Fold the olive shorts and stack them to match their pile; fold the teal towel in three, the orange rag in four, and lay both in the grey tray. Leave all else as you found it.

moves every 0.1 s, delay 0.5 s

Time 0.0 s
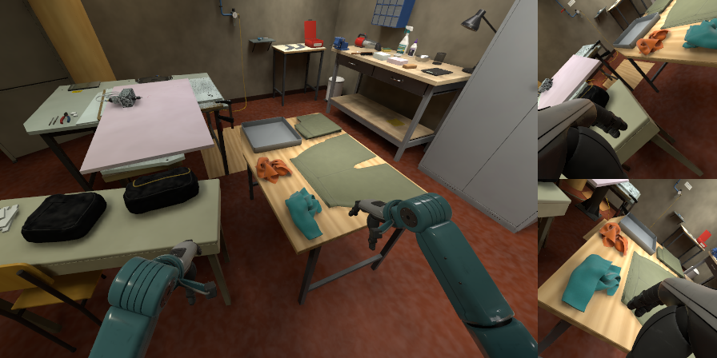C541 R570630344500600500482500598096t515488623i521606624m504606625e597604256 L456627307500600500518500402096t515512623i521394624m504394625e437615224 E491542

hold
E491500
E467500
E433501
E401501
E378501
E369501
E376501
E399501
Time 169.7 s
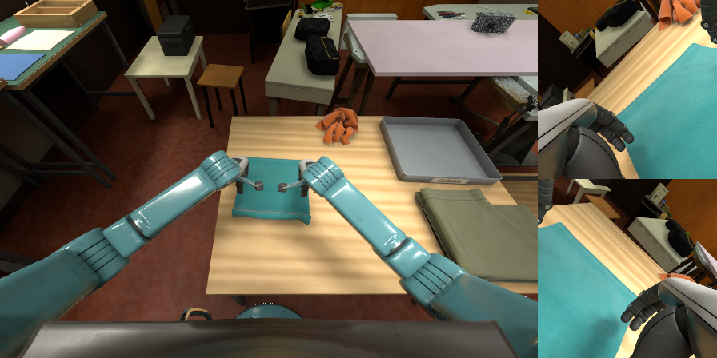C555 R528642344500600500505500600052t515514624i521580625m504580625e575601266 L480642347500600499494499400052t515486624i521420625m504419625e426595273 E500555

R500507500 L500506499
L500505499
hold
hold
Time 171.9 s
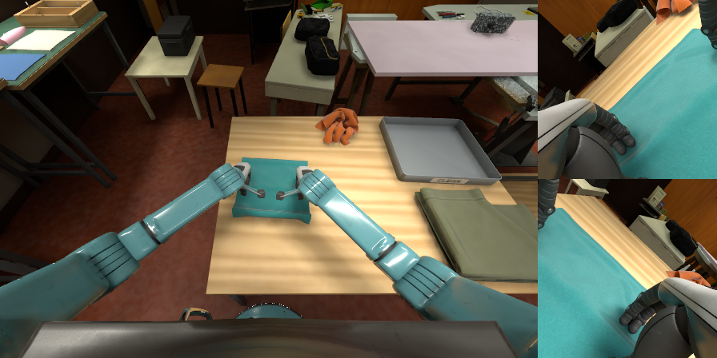C555 R527652347500600505505495600039t515519624i521574626m504573625e573603264 L481652350500600505494505400038t515480624i521427625m504427625e429597271 E500555

Rt500504500i500494500m500496501 Lt500495500i500507500m500504501
R501504499t500504500m500496501 L499505498498500500500t500495500i500508499m500505500
R501504499498500500500t500505500i500495500m500496500 Lt500495500i500508499m500506500
Rt500505500i500494500m500495500 Lt500495500i500508499m500505500
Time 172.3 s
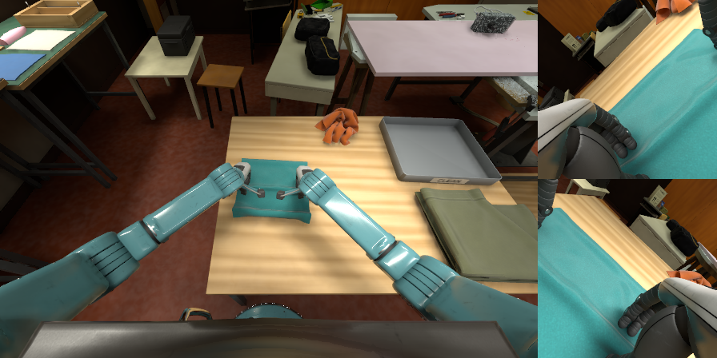C555 R527652347500600504505496600031t515523624i521569626m505569625e574602264 L481652350500600504494504400030t515477625i521432626m504432625e429597271 E500555

Rt500505500i500494500m500495500 L499505498498500501500t500494500m500505500
Rt500505500i500493500 Lt500493500i500507500m500505500
R501505498498500499500t500505500i500492499m500495500 Lt500493499i500501499m500505500
Rt500506500i500491499m500495500 L499506498498500500500t500492499m500505500
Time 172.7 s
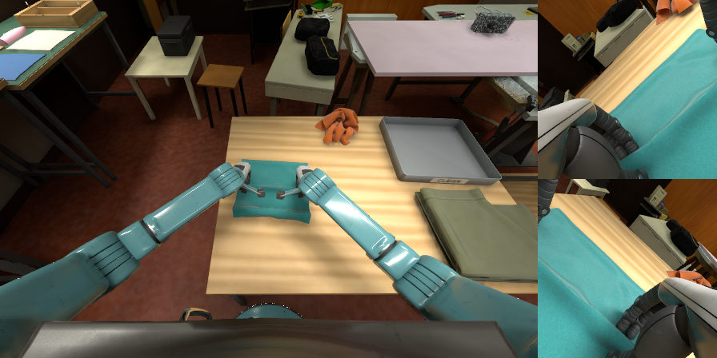C555 R528652347500600504505496600022t515527624i521564626m505564625e573602265 L481651350501600504494504400019t515471625i521438626m504437625e429597271 E500555

Rt500507500i499497499m500495500 Lt500491499i500500499m500506500
Rt500508499m500495500 Lt501491497i500507498m500502498
Rt500504499m500494500 Lt502478491i499516495m500507496
Rt501511497i500491498m500497499 Lt504467484i498524490m501511494
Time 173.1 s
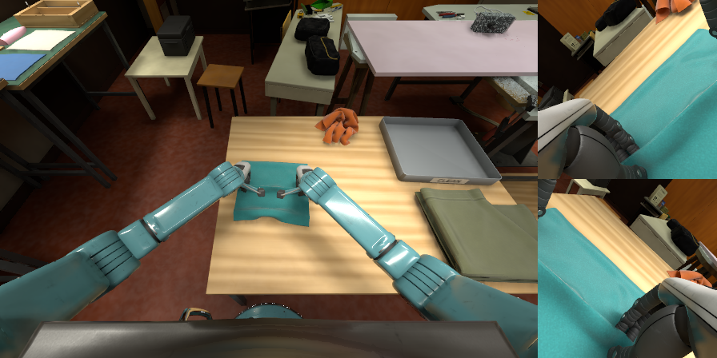C555 R528652348500600504505496600013t515531625i522559627m505560625e573602265 L481651351500600503494503400010t515467625i521443627m504442626e429597272 E500555

Rt502524491i499483494m500493496 L499505498t504465483i498524489m501512495
R501506498t504535484i498476489m500490493
Rt504536483i498476488m500488494
hold
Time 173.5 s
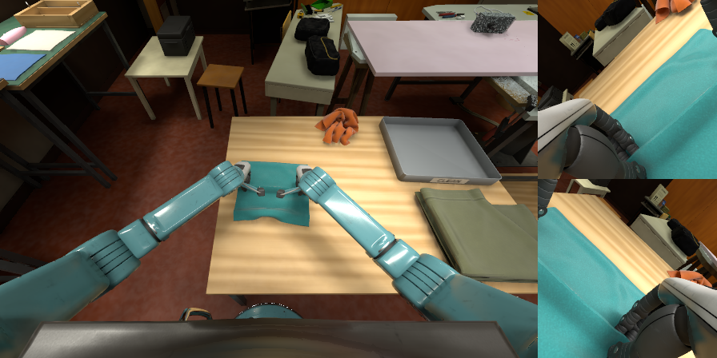C555 R528652348500600503505497600009t515533626i521557626m504556626e573602265 L481651351500600503494503400006t515465625i521444625m504444625e429597272 E500555

R501502499t503534483m501492496 L499503498
R501496499t503534483i498476488 L499496498500499501500
R502487499501500500500m501492496 L499488498
R501477500502499500500 L499478498502499500500
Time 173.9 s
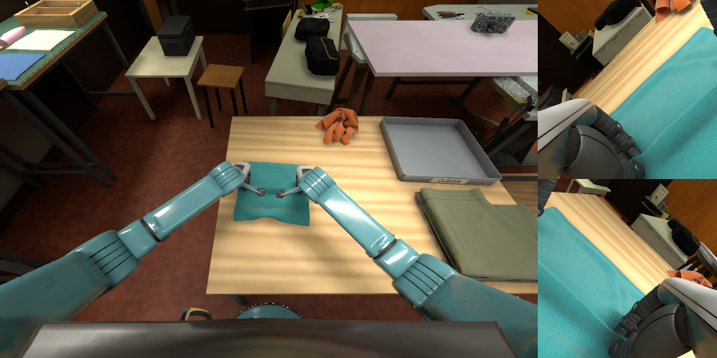C555 R527652347500600503505497600001t516537625i521553626m504552624e573602265 L481652350501600502494502400001t515463625i521447625m505447624e429597272 E500555

R500471501502499500500t503534483 L500471499503499500500
R500469502502499500500e508496506 L500470499502498500500e493495504
R501470501503499500500 L500469500503498500500
R501470502505499499500 L500470500504499500500
